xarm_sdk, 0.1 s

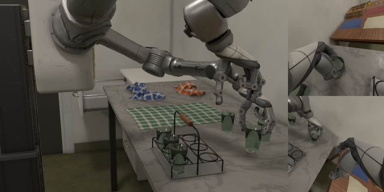R 450 -352 1100, 0 1 -100, 100 1 0, 79, tips 11 4 134, 25 99 136, 7 98 135, -11 43 71. L 640 -177 928, -18 -18 -97, -68 73 -1, 49, tips 13 -18 134, 26 -83 135, 7 -83 135, -11 -47 60. Base. Camera 17 -1043 1319, 26 93 -26, 96 -27 0
right.set_servo_cartesian([450.1, -351.5, 1100.3, -179.9, -0.5, 90.8])
right.set_gripper_position(644)
right.move_thumb(10.9, 3.8, 134.0)
right.move_index(25.4, 98.8, 135.9)
right.move_middle(6.7, 98.3, 135.3)
right.move_ring(-10.8, 43.4, 71.1)
left.set_servo_cartesian([640.1, -176.7, 927.8, -179.7, -14.6, -137.0])
left.set_gripper_position(399)
left.move_thumb(13.2, -17.9, 133.9)
left.move_index(25.7, -82.7, 135.2)
left.move_middle(7.1, -82.8, 135.4)
left.move_ring(-10.8, -46.9, 60.4)
base.move(0.0, 0.0, 0.0)

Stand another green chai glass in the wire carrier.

right.set_servo_cartesian([450.2, -351.8, 1100.1, -179.8, -0.5, 90.8])
right.set_gripper_position(647)
right.move_thumb(11.2, 3.5, 134.0)
right.move_index(25.3, 98.4, 135.8)
right.move_middle(6.7, 98.4, 135.3)
right.move_ring(-10.8, 43.7, 70.4)
left.set_servo_cartesian([611.5, -173.0, 936.6, -179.7, -14.9, -145.1])
left.set_gripper_position(280)
left.move_thumb(14.3, -35.1, 130.8)
left.move_index(24.5, -74.0, 134.0)
left.move_middle(7.0, -73.1, 133.2)
base.move(0.1, 0.0, 0.0)
